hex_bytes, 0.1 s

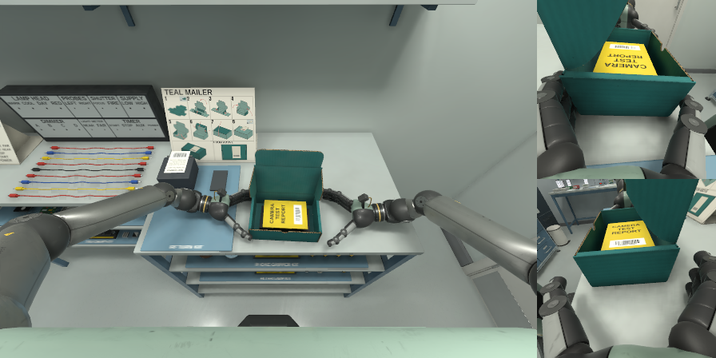R 192 654 348, -96 27 6, 6 0 100, 126, tips 0 -93 134, 23 90 136, 0 90 136, -23 91 136. L -56 666 364, 96 25 -9, -9 0 -100, 126, tips 0 84 140, 23 -82 142, 0 -80 143, -23 -79 144. Base. Head 0 52. Camera 1558, 0 79 61, 100 0 0

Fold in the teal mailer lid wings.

7FA7FC8838008008000008008008008008008008008008008008008007F98037E48008008000008008077F18007F87F38007F77F28007FA7F2800800800800800
